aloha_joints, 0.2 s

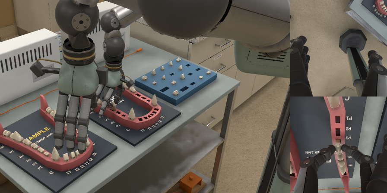R joints 59 41 -88 84 -67 -20 65, 501 -242 78, 0 2 -100, 44 90 2, 11, tips 0 -16 144, 23 94 136, 0 13 147, -23 93 137. L joints 133 60 -128 126 -78 17 -119, 424 317 403, 0 0 -100, 0 -100 0, 126, tips 0 76 145, 23 -74 147, 0 -74 147, -23 -74 147. Torso joints 902. Base. Camera 203 929 882, 13 -83 -54, -98 -18 5
[2.326, 1.042, -2.243, 2.196, -1.366, 0.289, -2.081, 1.00, 0.000, 0.076, 0.145, 0.023, -0.074, 0.147, 0.000, -0.074, 0.147, -0.023, -0.074, 0.147, 1.037, 0.710, -1.540, 1.461, -1.175, -0.340, 1.129, 0.09, 0.000, -0.016, 0.144, 0.023, 0.094, 0.136, 0.000, 0.013, 0.147, -0.023, 0.093, 0.137, 0.902, 0.000, 0.000, 0.000]

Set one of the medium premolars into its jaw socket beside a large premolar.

[2.326, 1.041, -2.242, 2.197, -1.366, 0.289, -2.080, 1.00, 0.000, 0.076, 0.145, 0.023, -0.074, 0.147, 0.000, -0.074, 0.147, -0.023, -0.074, 0.147, 1.030, 0.707, -1.542, 1.452, -1.165, -0.343, 1.122, 0.00, 0.000, -0.014, 0.144, 0.023, 0.093, 0.137, 0.000, 0.009, 0.145, -0.023, 0.093, 0.137, 0.902, 0.000, 0.000, 0.000]
